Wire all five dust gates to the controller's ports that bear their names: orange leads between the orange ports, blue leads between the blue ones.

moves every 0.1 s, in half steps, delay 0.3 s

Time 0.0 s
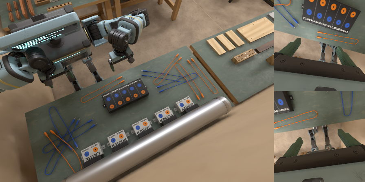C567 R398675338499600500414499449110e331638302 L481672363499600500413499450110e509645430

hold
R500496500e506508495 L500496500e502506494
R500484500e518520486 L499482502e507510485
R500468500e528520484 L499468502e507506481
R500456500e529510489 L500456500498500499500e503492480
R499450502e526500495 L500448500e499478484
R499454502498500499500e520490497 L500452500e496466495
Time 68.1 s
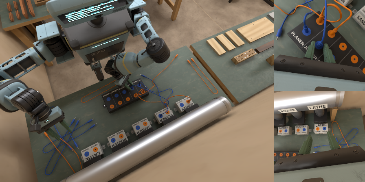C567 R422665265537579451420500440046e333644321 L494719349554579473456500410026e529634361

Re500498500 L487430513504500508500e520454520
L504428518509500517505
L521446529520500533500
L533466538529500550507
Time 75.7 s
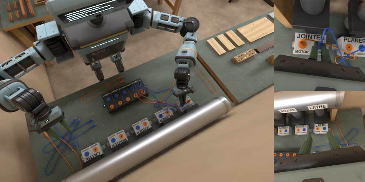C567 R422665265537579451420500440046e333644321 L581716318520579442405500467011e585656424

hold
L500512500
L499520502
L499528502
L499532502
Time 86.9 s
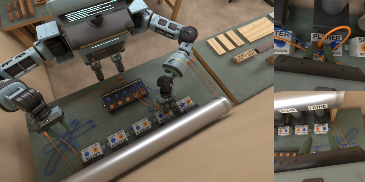C567 R422665265537579451420500440046e333644321 L555719305520579442405500467027e579653402

L494462518
L494442524502500501503
L503430532506498505500
L514428544514498508504e513456538
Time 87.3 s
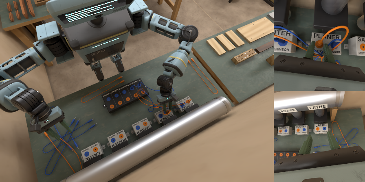C567 R422665265537579451420500440046e333644321 L554716306520579442406500467027e579652403

L536448568526498512500e515456552
L552472590535498517504
L561494608543496520500
L565506619548496522505
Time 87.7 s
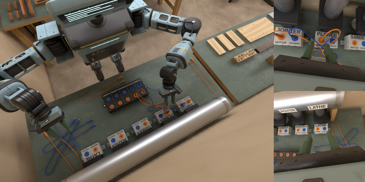C567 R422665265537579451420500440046e333644321 L556701315517584448406499467034e582645410

L566512624548496522500
L565518626548496522500
L565524626548496522500e505506542
L565526626550496521503e503504535
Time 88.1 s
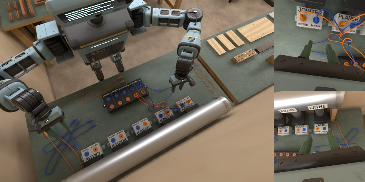C567 R422665265537579451420500440046e333644321 L569700338504597477407496464043e585642424

L566524624551496519500e502510527
L566524624551496519500e501514521
L567526625551496519500e501516511
L569524624551496519500e501516506
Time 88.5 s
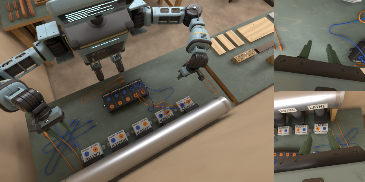C567 R422665265537579451420500440046e333644321 L582704365489599512409494460046e586643435

L570524619549496518500e502516491
L570524615551498516500e499520484
L565526603546498515500e499514469
L555528586539498512500e498508460
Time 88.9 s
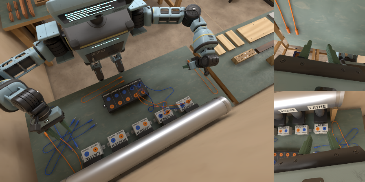C567 R422665265537579451420500440046e333644321 L598710394472583548411496455046e587647438

L539520558527500508500e498508463
L523516533516502502500e498510476
L510510513507502501500
hold
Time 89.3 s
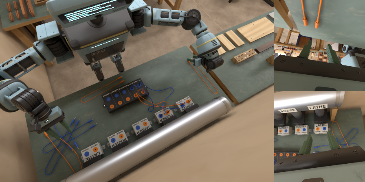C567 R422665265537579451420500440046e333644321 L609715411464565567412499453046e587649433

hold
hold
L502512501501500498495
L502526501501500498485
L501542498
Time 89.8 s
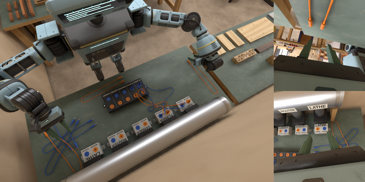C567 R422665265537579451420500440046e333644321 L611716414464561570411500454046e586651430

L501552498
L502552501498498499500
L500544500
L500528500
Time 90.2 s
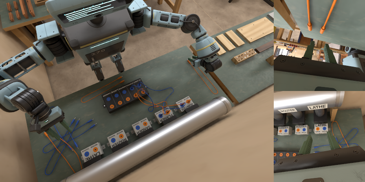C567 R422665265537579451420500440046e333644321 L611722414464561570411501454031e586653428

L501514498500502500497
L501506498
L500502500500500500500
hold
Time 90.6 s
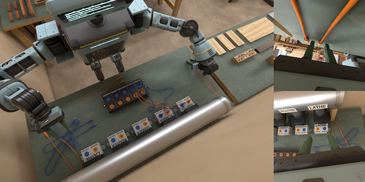C567 R422665265537579451420500440046e333644321 L611731414463562570412501453031e585659424

L502502501500500500473
hold
hold
hold
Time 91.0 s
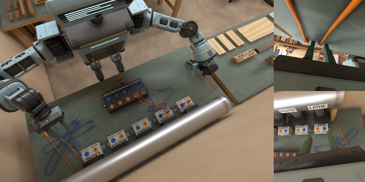C567 R422665265537579451420500440046e333644321 L611732414464562570411500453028e585659424

hold
hold
L496492499
L486482495
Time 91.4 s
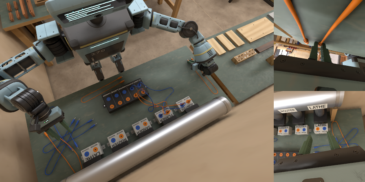C567 R422665265537579451420500440046e333644321 L611732413464562570411500454011e585659424

L469466481e505468516
L449452468500498500500e505460516
L430440456497498498500
L416434448494498498500
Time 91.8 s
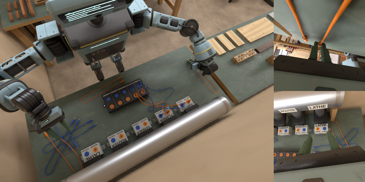C567 R422665265537579451420500440046e333644321 L609729413464562570411501454011e585658425

L409434445491498495500
L407434443485498491500
L409432445477498487500e500464526
L409432445471498485500e499462524
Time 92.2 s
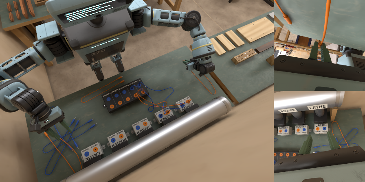C567 R422665265537579451420500440046e333644321 L594716403465565568412501453011e586649430

L407436443468498483500e499466517
L406440442466498482500
L402450440465498480500
L399462437463498479500
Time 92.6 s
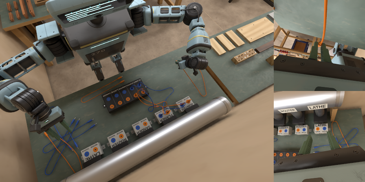C567 R422665265537579451420500440046e333644321 L574701391473579555412503453011e586642436

L397474433463498479500e491462463
L393482430462498478500
L391488428460498479500
L391490428460498479500e471454417
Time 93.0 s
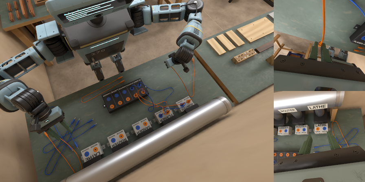C567 R422665265537579451420500440046e333644321 L553691378487594532413505451011e585636435

L391490428462498481500e457450401
L389488427462498481500e443446393
L388490426460498479500e428446387
L389492427460498479500e412450384
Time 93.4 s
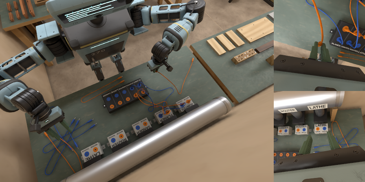C567 R422665265537579451420500440046e333644321 L530689364504600505415506448011e581626420

L395502427460500479500e397462385
L403512423460500479500e386472392
L417532424463500482500e386494402
L433548426467500484500
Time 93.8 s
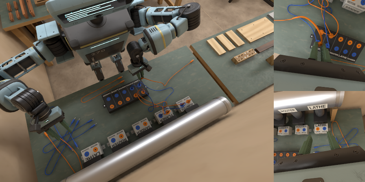C567 R422665265537579451420500440046e333644321 L507687349520595477417504445011e566615396

L452566441473500486500
L470576457480500490500
L486576476e461548459
L495570491496502499500e478544473
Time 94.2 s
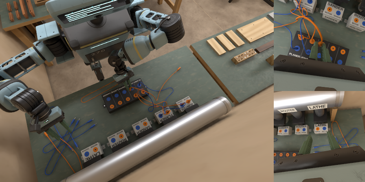C567 R422665265537579451420500440046e333644321 L490695333533583455417502444011e542613375

L500550497e489532484
L499534502e493524490
L500514500
hold
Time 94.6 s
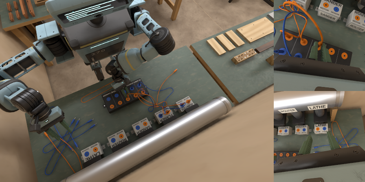C567 R422665265537579451420500440046e333644321 L487710329535579449417500444011e533623365

hold
hold
L498504499
L498508499
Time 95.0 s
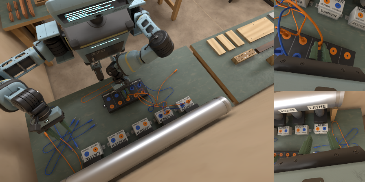C567 R422665265537579451420500440046e333644321 L487713329535579449417500444011e532626364

L497512500
L497514500
L499516502
L500516500
L500512500
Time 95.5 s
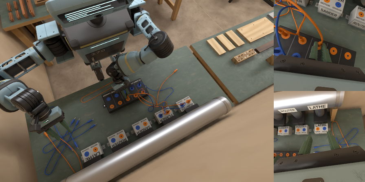C567 R422665265537579451420500440046e333644321 L487715329535579449417500444011e531627363

L500510500
L500510500
hold
hold
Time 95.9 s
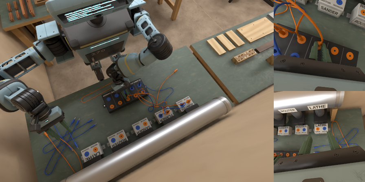C567 R422665265537579451420500440046e333644321 L487717329535578449417500444011e531629362

L500516500
L500524500
L500526500
L497526500e498508496
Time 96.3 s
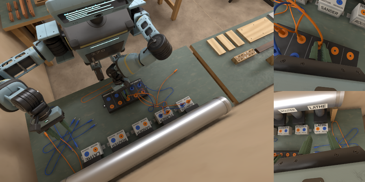C567 R422665265537579451420500440046e333644321 L487718329535578448417500444011e530630362

L498524499505502504500
L497518500
L497508500
L497498500
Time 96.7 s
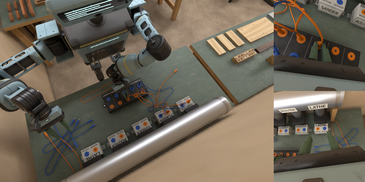C567 R422664265537579450420500440046e333643321 L487719329536577447418500443011e529631361

L497496500
hold
hold
hold
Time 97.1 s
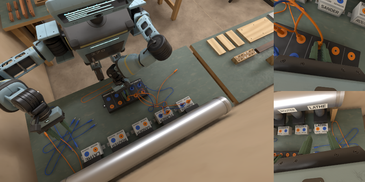C567 R422665265537579451420500440046e333644321 L487719329535579449417500444011e530630362

L498498499500500500515
L498500499500500500516
L500500500
hold
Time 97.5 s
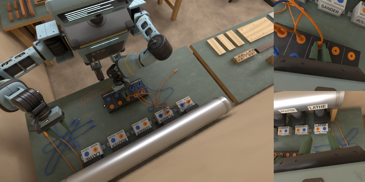C567 R422665265537579451420500440046e333643321 L487719329535579449417500444017e531630362

L499492504
L494482511
L488462516
L487444520500500500503e500456513
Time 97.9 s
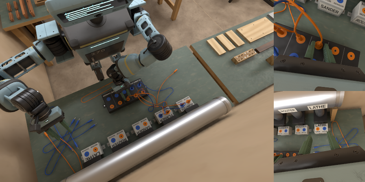C567 R422665265537579451420500440046e333643322 L487719329535579449417500444027e531630362

L503430522505502496500
L525426527513506493503
L555438537528514486500
L583458549540520481505
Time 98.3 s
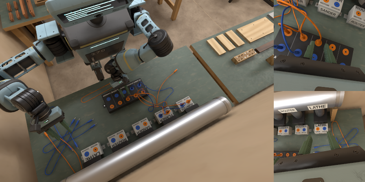C567 R422665265537579451420500440046e333644321 L485709332535579449417501444030e531625364

L603478559549524479500e575466566
L613492567554528479504
L615498571559530480500
L616504572562530482503
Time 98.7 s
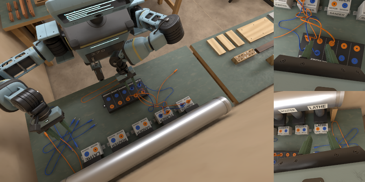C567 R422665265537579451420500440046e333644321 L499697341539585464412522457038e542613374

L616514569561530486500
L613524570560530488500e573540559
L613532570560530491500
L613536570560530494500
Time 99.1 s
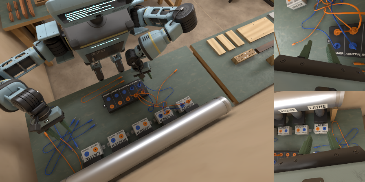C567 R422665265537579451420500440046e333644321 L523697357545589492411545493045e558611389

L611538568561530496500
L611538568563528500500
L614538565563526503500e535552542
L611538563562526505500
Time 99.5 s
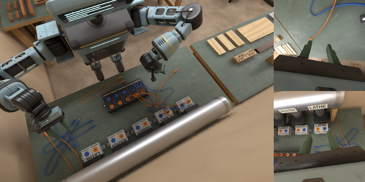C567 R422665265537579451420500440046e333644321 L548704371550584520416543533045e572620402

L599538559556522506500
L583536546549518505500e513536510
L555530530533512503500e511534506
L532520517517508501500e507526508
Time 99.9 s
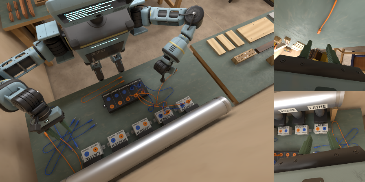C567 R422665265537579451420500440046e333644321 L573713387554569548425513565045e580631413

L515510507507504501500e504516505
hold
hold
hold
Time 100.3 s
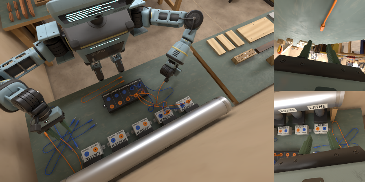C567 R422665265537579451420500440046e333644321 L581717391555562555429500571045e582636414

L500512500498500499496
L502524501498500499486
L503540502
L502552501501500498500e501544488
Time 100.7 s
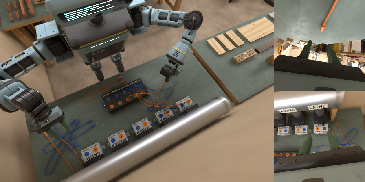C567 R422665265537579451420500440046e333643321 L581718391555562556429500571044e582637414

L502550501e502546491
L502542501
L501526498
L500516500500500500497
